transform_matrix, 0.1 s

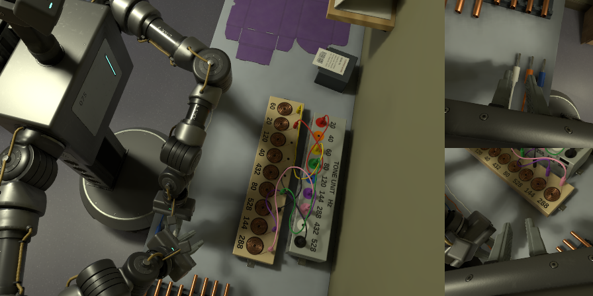R 478 -303 212, 38 55 -75, 82 -57 0, 22. L 391 -273 71, 0 -53 -85, -100 0 0, 22. Base. Camera 571 -389 1138, -9 35 -93, 97 26 0
right matrix: 0.425 0.822 0.380 0.478 0.613 -0.570 0.547 -0.303 0.666 0.000 -0.746 0.212; gripper: 0.022
left matrix: 0.000 -1.000 0.004 0.391 -0.850 -0.002 -0.526 -0.273 0.526 -0.003 -0.850 0.071; gripper: 0.022
base: 0.000 0.000 0.000

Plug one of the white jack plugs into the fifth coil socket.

right matrix: 0.425 0.822 0.379 0.479 0.614 -0.570 0.546 -0.302 0.665 0.001 -0.747 0.212
left matrix: 0.008 -1.000 0.007 0.395 -0.777 -0.011 -0.629 -0.279 0.629 0.000 -0.777 0.043
